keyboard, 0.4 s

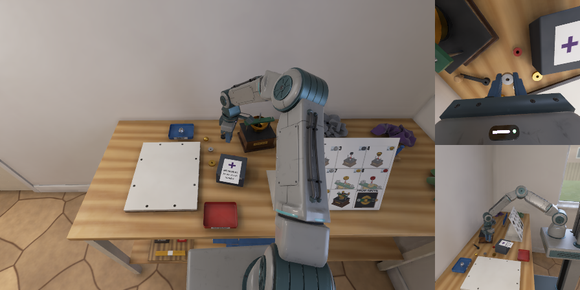R 54 701 660, 0 100 0, -33 0 -94, 23. Base. Head -3 49. Camera 799, 0 75 66, 100 0 0

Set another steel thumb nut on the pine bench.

> a31 f51 s23 e41 x23
